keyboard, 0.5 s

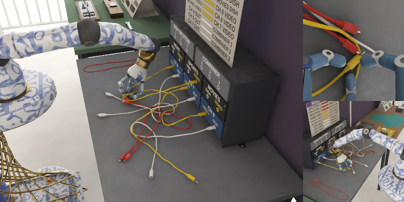R -119 799 1102, -47 84 -28, -81 -28 51, 29, tips 0 -22 131, 18 10 131, -23 8 131. Base. Camera 1628, 0 60 80, 100 1 0

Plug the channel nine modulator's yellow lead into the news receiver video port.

> d1 f2 s1 i1 q1 l1 x1 thumb 0 -5 3 index 6 3 4 middle -4 4 3
